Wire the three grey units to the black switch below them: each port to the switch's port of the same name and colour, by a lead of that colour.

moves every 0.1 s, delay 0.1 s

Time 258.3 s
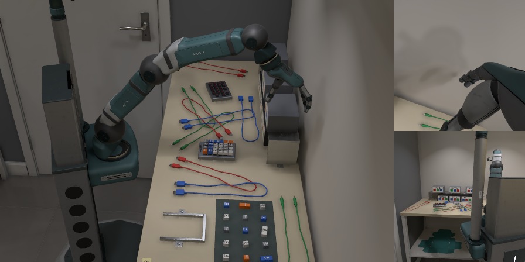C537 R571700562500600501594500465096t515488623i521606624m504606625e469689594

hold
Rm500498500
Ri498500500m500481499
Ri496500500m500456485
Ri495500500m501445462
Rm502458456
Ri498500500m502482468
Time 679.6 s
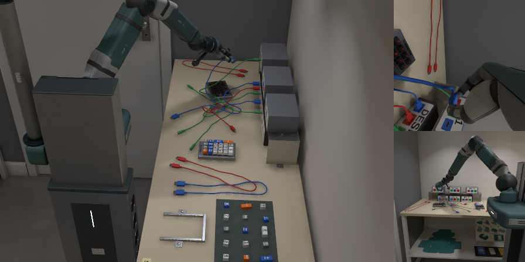C537 R542746717577564502499498600006t515532624i517561625m507546563e456651639

R543513509500504500500
R535511504500503499500
R525508501500502499500
R513505500
Rt503516495i501484494
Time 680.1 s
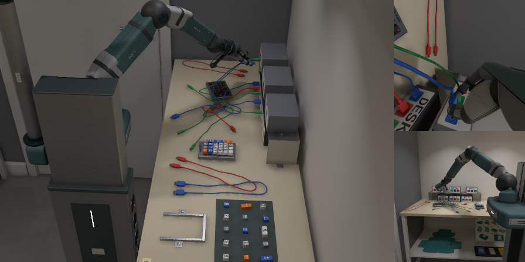C537 R560751720577564497505498600006t515532624i518561625m507546563e467664644

Rt502510498i499490497
R500500500501500500500
R500500500
Rt501511497
hold
hold
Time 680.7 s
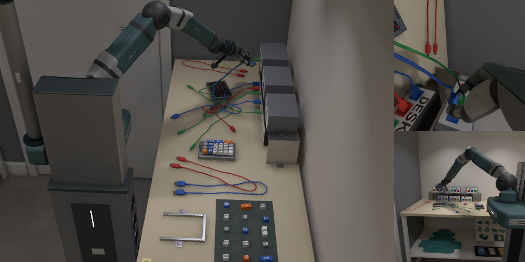C537 R560752720577564497506497600007t516532624i515562626m507546563e467665644

R504500499500500499500
R507500499
R509500499500501499500
R507499499
R504500499
hold
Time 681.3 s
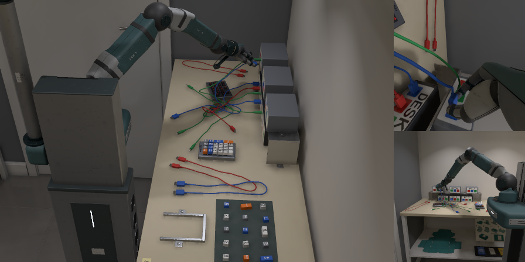C537 R563752719578563497506497600007t516532624i515562626m507546563e469666644

R500500500
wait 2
R500500500
R501500500500500499500
R503500500
R504500500500500498500
R505500500
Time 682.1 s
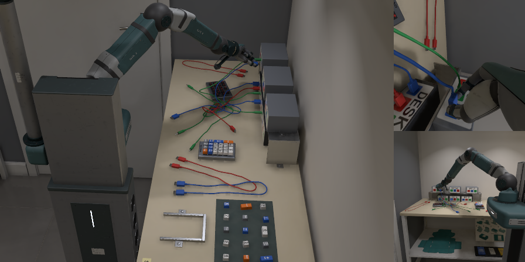C537 R564752719578562497506497600007t516532624i515562626m507546563e469667644

R504500500
R504499500
R504499500
R504500499t500511496i502488496
R504501499t499514495i502486495
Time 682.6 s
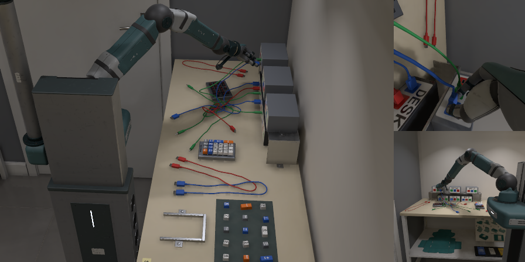C537 R566751719579561497506497600007t517532624i515562626m507546563e470668644

Rt499516495i503483494
Rt499518494i503481493
Rt500520493i504479492
Rt500522492i504477491
Rt502530487i506469485
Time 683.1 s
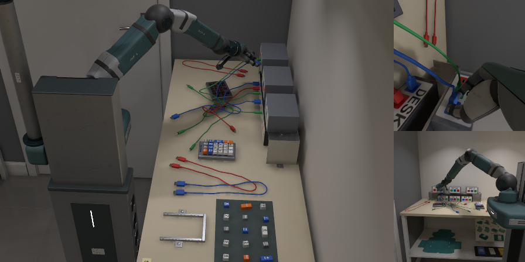C537 R566751719579561497506497600006t516532624i516561625m507546563e470668644

Rt502532486i506468484
R504501499500501500500
R505501498
R507501498t501530487i506469485
R508501497500501500500t501528488i506470486
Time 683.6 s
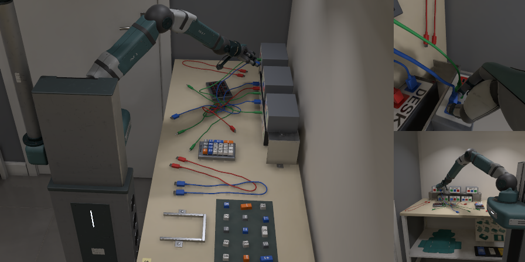C537 R567751719579561496507497600005t517533624i516561625m507546563e470668644

R508501497t500527489i505471487
R508501498t500526489i505472487
Rt500525490i505473488
R507502498
hold
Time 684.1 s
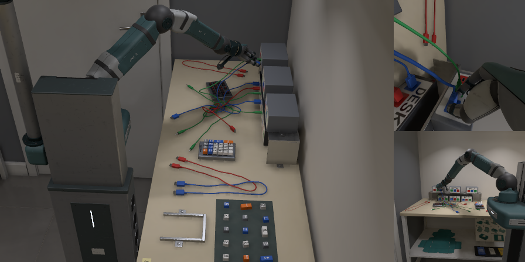C537 R567751719579561496507497600005t516533624i516561625m507546563e470668644

hold
hold
R509502497
R511503496500501500500
R512503496t502525490
R513503496
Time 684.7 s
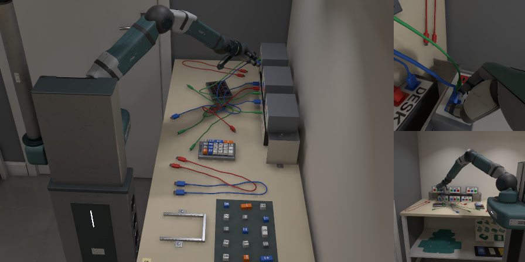C537 R568751719579561496507497600005t516533624i515562625m507546563e471669644

R512502496t502526489i506472487
R510502496501501500500t501527489i506471487
Rt501528488i506469486
Rt501529487i506468484
R508502497500501500500t501522491i505475490
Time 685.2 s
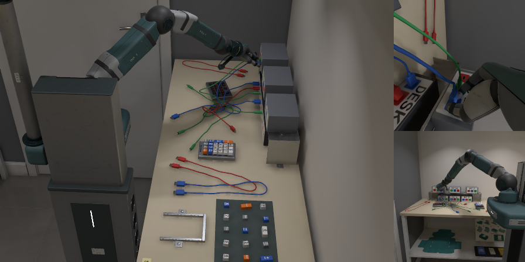C537 R569751719579561496508497600005t518534623i515562625m507546563e471669644

R504501499500500500500t500508498i501491498
R501500502t500499500i500501500
R500500502500500500500t500497500i500503500
R501501501500500500500t500495500i500505500
R500501501t498493500i500505499m500498504
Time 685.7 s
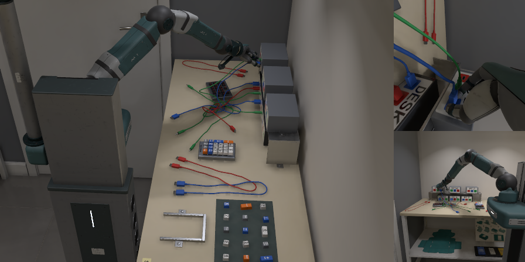C537 R569751719579561496507497600009t518531624i515565626m507546563e471669644

R500500501i500505500m499499506
Rt498497501
R499500500500500500500t498499501i500501501m499500506
R500500500i500499500m500500502
Rm500500502
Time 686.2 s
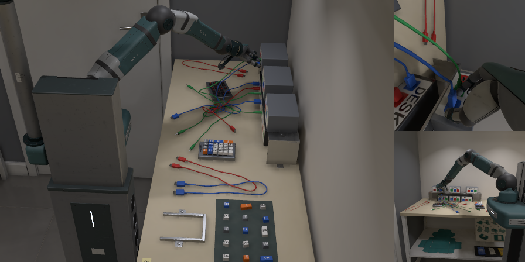C537 R568751719579561496507497600017t515525625i515570626m506544570e471669645

R499500499m500500502
R493500499
R487501499500499500500m500500502
R483501500500498500500m500500502
R483501500m500500502
R489501500500499500500
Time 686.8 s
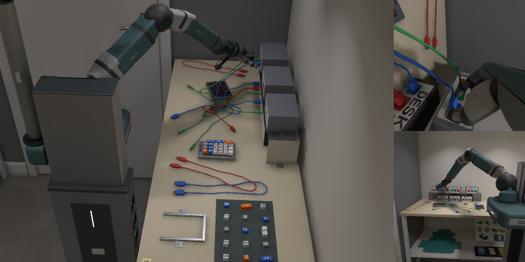C537 R564752719579561497506497600016t515525625i515569625m506544573e469667644

hold
R499500501
hold
hold
hold
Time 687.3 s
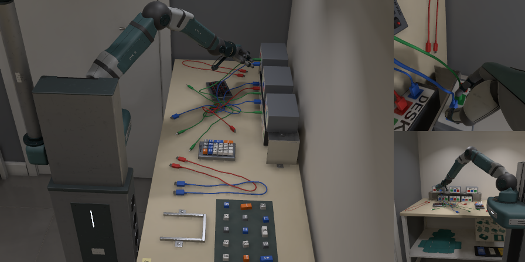C537 R561752719579561498505497600016t515525625i515569625m506544574e468665644

R498501501t500506500i500495500
R496502503500499500500
Rt500506500i500495500
Rt500505500i500495500
Rt500505500i500495500
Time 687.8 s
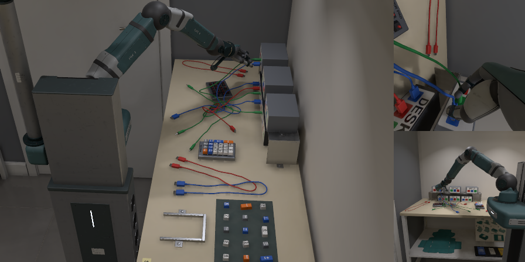C537 R560753720579561499504497600007t515532625i516563626m506544574e467665645

Rt500505500i500495500
R503499498500501500500t500505500i501494500
R507498497t500505498i501495498
R508498496500501500500t501517493i503483493m500500498
R508498497500501500500t499504499i500495499m500499500
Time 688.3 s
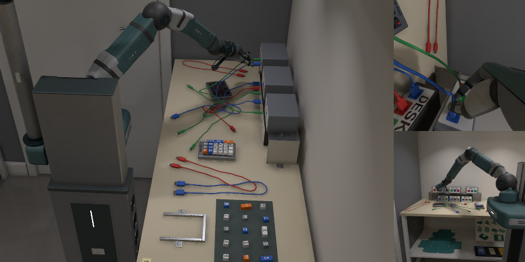C537 R561752719579561498505497600000t517538624i516557625m506544574e468666644

R508498497t500512496i502487496m500500498
R510499497500501500500t501524490i504475489m500500497
R512500496t502530485i506469483m500500497
R514500495t501526488i504473486m500500497
R515500495500502499500t500522490i503476489m500500497
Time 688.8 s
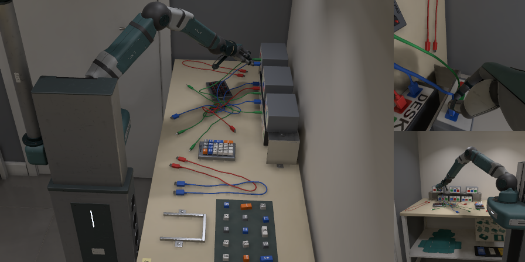C537 R563751719579562497506498600000t517539624i517556625m506543570e468666644

R513501495t500519492i503479491m500500497
R515501495t500517494i502482493m500500497
R517501494t499515495i501484494m500500497
Rt499513495i501486494m500500497
Rt498511496i500487495m500500497
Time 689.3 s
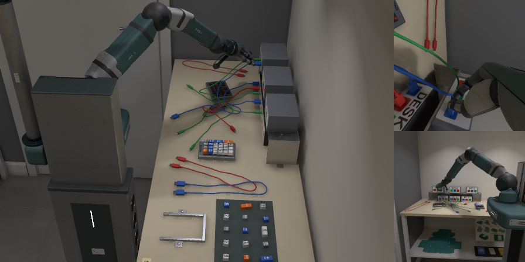C537 R563751719579562497506498600000t518540624i517556626m506544566e469666644

R517501494501502499500t499508497i501490497m500501498
hold
Rt499509497i501489496m500501499
R516501494i500490496
R510501497500501499500t498504499i499495498m500500502
R503500499500500499500t498494500i499505500m500499507
R502500499t498487500i498511500m500499506
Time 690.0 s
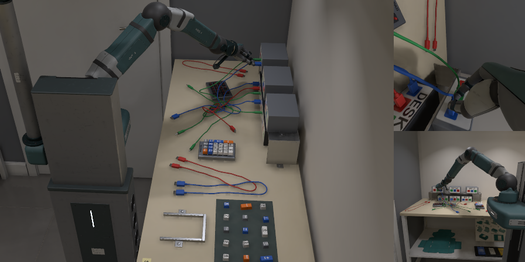C537 R563751719579562497506498600000t517539624i517557625m506545564e468666644

R503500499501500500500t498485500i498512500m500499508
R503499500t498487500i498513500
R502499501t499495500i497512501
Rt500499500i499503500m500500502
Ri500499500
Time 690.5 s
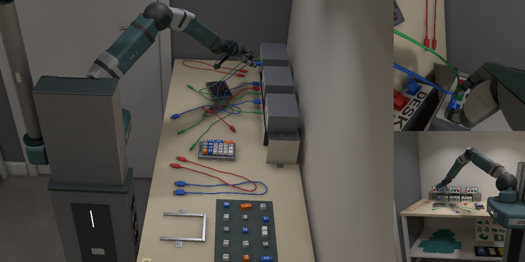C537 R563751719579562497506497600019t515524624i515571625m506543573e468666644

R500500500t500501500i501497500
hold
R500499500t500501500i500499500
R496493499t500500501
R491486499500499500500
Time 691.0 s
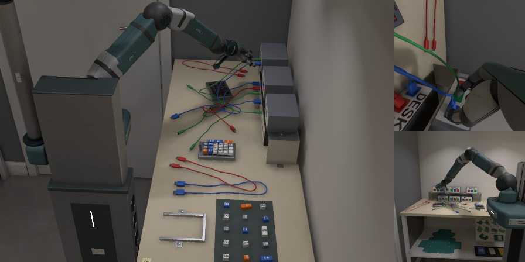C537 R562750719579562498505497600016t515525624i515569625m506543574e468665644

R484479500500498500500
R480477500500498500500
R481478500500498500500t500500499
R485483500500498500500
R491491501
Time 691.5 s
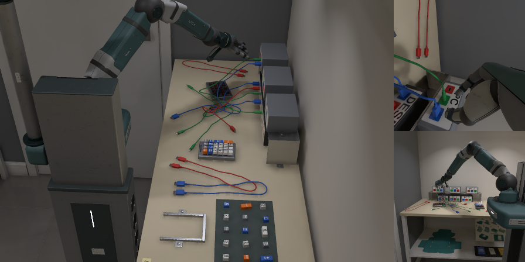C537 R555740719579561500502497600016t515525625i515569625m506543574e462657641

R497497501
hold
hold
B504500500
B517500500
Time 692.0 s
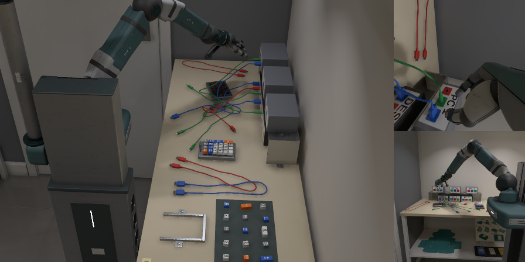C537 R553739720579561501502497600017t515525624i515569625m506543574e460655640

B532500500
B541500499
B538500499
B526500500
hold
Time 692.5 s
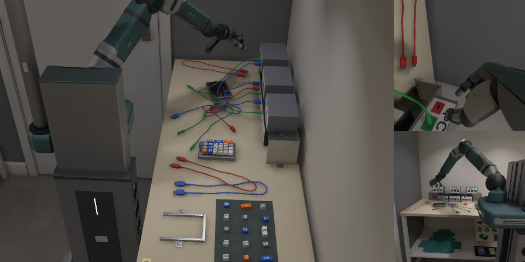C537 R554740736579561500502497600017t515524624i515569625m506543574e461655655

hold
hold
hold
hold
hold
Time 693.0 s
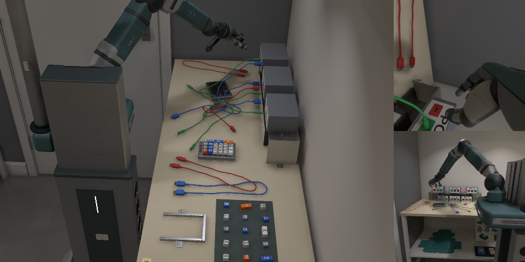C537 R554739737579561500502497600017t515524624i515569625m506543574e461655657

hold
R500500501501502505500t500502500i500497500
R501501502502505510500t501513497i502487497m500500498
R503502503503509517500t501505499i501494499m500501500
R503503504504512522500t501516496i502485496m500500498
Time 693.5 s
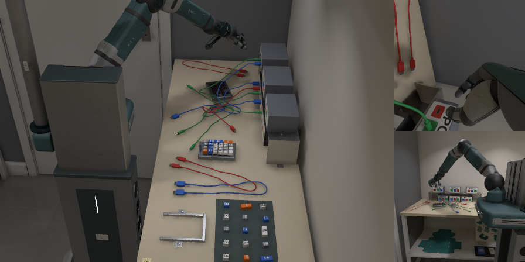C537 R554740737573568498507495600007t516531623i516562624m506543573e462656657

R504504506504516526500t499494502i498506502m500500501
R503507510504518527500
R502514522503515523500i498510502
R499523534502510517500
R497539533501504510500
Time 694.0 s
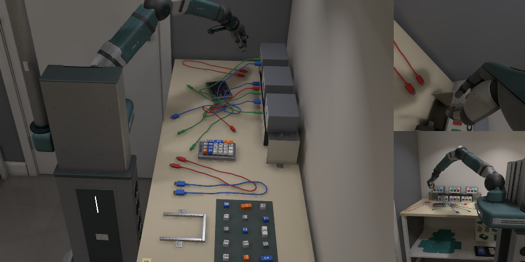C537 R554747746534593488536499593013t515527624i515566625m506543574e469669665

R497551523i500501500
R498553513500499500500
R498548508
R499537504500499499500
R499527501
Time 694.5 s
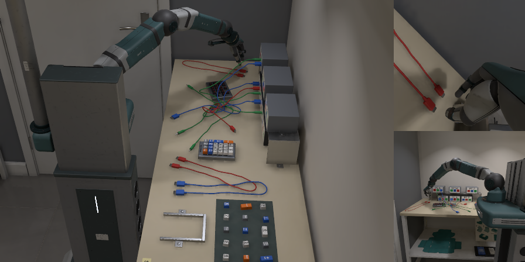C537 R553771753531594488536500593014t515526625i515567625m506543574e473686672

R500514500
hold
R500500500
hold
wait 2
R500509500500498499500
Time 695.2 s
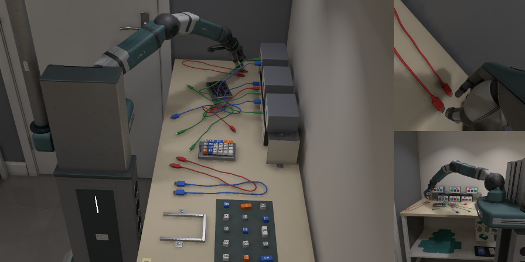C537 R553775753531594488536500593014t515526625i515567625m506543574e473688673

R500517499499497497500
R500521499
R500517500500498498500
R500515500500499499500
R500513500
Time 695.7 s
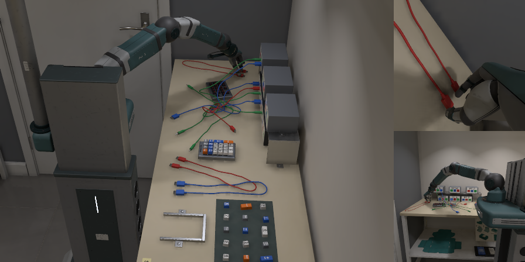C537 R554782752535593489532499595014t515526625i515567625m506543574e474692674

R500509500
hold
Rt501500500
hold
Rt501506500i500496500
Rt501505500
R500502500t501506500i500496500
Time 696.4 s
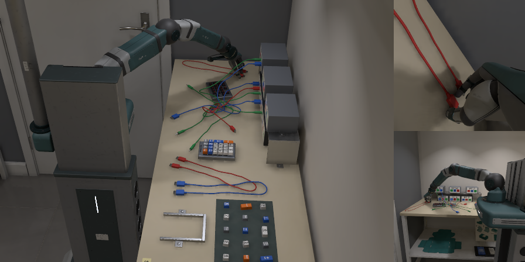C537 R554785752535593489532500595013t514527624i515566625m506543574e475694674

Rt501506500i500495500
Rt501506500
Rt501506500i500495500
Rt501502500i501494500
Rt502509497i501491497m500500499
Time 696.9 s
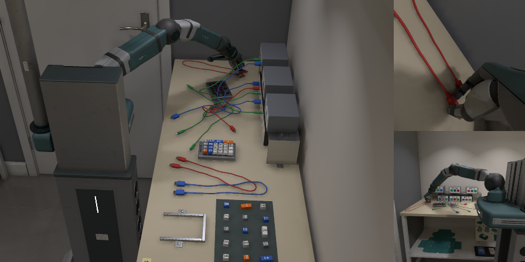C537 R554785752535593489532499595005t514533625i515561626m506543574e475694674

Rt503518493i503483493m500500497
Rt503525490i504477490
R499500499m500500497
R498492499m500500497
R495485500m500500497
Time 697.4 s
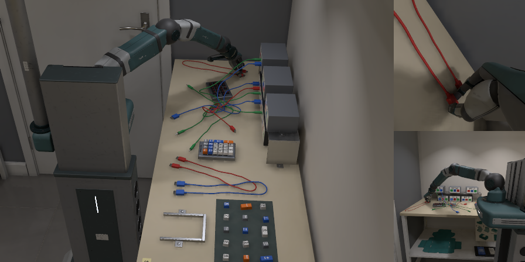C537 R554785752535593489532499595002t514535624i516560626m507543571e475694674

R484485502500498500500t504516495i502483494m500500497
R474493503500497500500t503510497i500489496m500500497
R475503503499497500500t504510497m500500497
R483509503499498500500m500500497
R492512502i502490497m500500497
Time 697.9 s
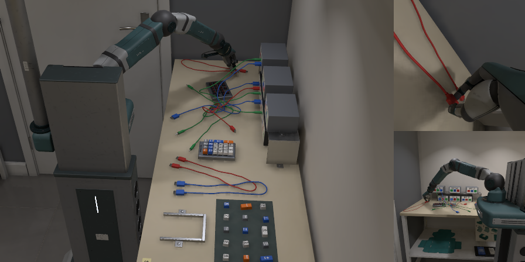C537 R545781753535593490529499596003t514534624i516560625m507544566e471685674

R497513500500500500500
R499508500
Ri501489496m500501499
Rt502514496i502487496
Rt502516495i502485495
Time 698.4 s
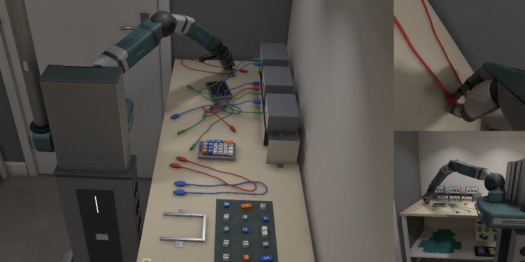C537 R543785754535593491528499596003t515534624i516560625m507544563e470687675

Rt502518494i502484494
R500502500499497498500t502516495i502485495
R499502500498494494500t502514495i502486495
R498503499498490490500t502512496i502488496
R497503499497487486500t502511497i502490497
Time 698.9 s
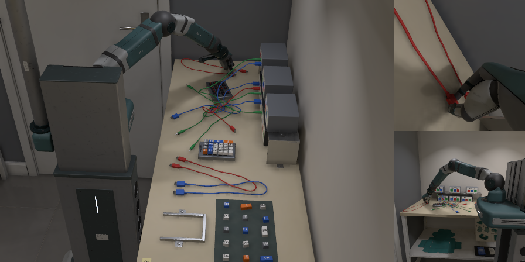C537 R543785754539592491524499597003t515534624i516560625m507545563e470686675

R497504499497485482500t502510497i502491497
R496504499498484479500t501509497
R496505498499486479500t501509498i501492498
R497504498499488481500t501508498
R498504498499491485500i501492498
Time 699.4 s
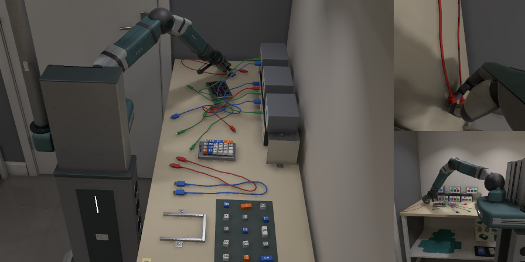C537 R543785754569572503498499600004t515534624i516560626m507545563e468684675

R499503499500494489500t501507498i501492497
R500502499500497494500
Rm500500501
Rt500507498
R500501500
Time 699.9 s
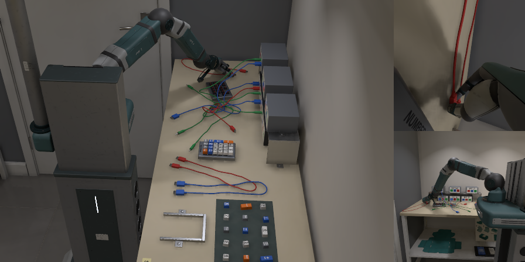C537 R543785754578563507490500600003t515534624i515561625m507545564e468685676

Rt501509498i502490497m500500501
Rt501516495i503483494
R500500500t502523491i504476490
R500495500m500500499
R499490499
R499486499t507521492
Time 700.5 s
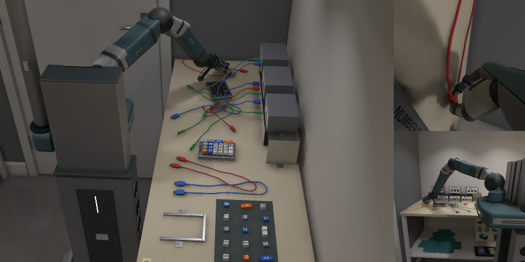C537 R543784754578563508490500600000t510537623i525558625m507545564e468684676

R500478500t510517494i494482491
R500478500t512509498i492488495m500501499
R500483500t513507498i494491496
R501490501t511511497i500491497
Rt505513496i501492497
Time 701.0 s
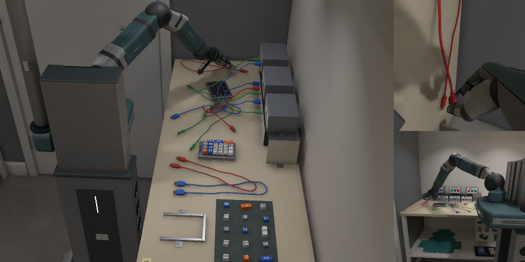C537 R542775754578563507490500600004t517533625i516559625m507545562e466677673

Rt500512496i501491497
hold
R501501500
R506508502500501501500t499511497
R511515505500502502500
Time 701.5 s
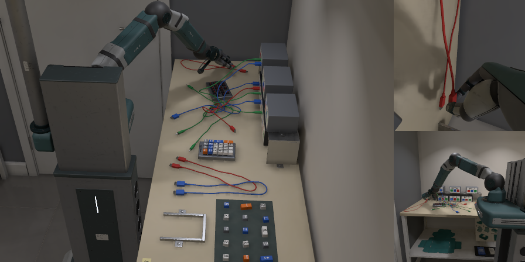C537 R543775754577563507491500600004t518534624i516560625m507546562e467678674

R512520506500502502500
R510519505
R506517503500501501500
R502513501
R500508500t499511497i502489497
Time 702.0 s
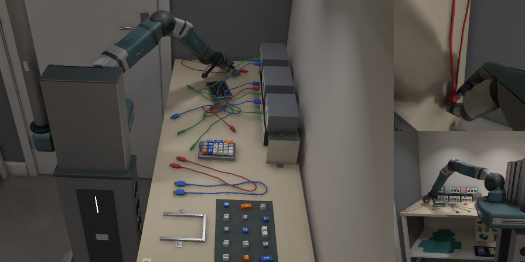C537 R548784756576565505493500600004t517534625i516560625m507546562e470686675

hold
hold
R500501501
hold
Rt501510497i501490497
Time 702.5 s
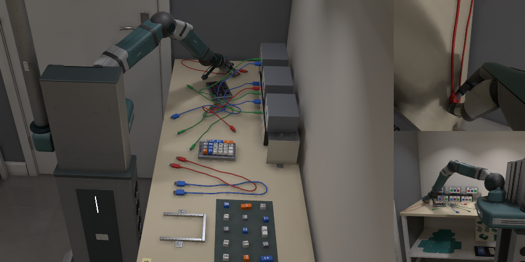C537 R548785756576565505493500600004t515534625i516560626m507546562e470688676

Rt501508498i501492498
R500500500t501506498i501493498m500499501
R500499500500502504500i501494498m500499502
R501499501500504508500t501505499
R502499501500506511500i500495498m500500503
R502499501500506511500t500505499
R500500500500501501500m500500503
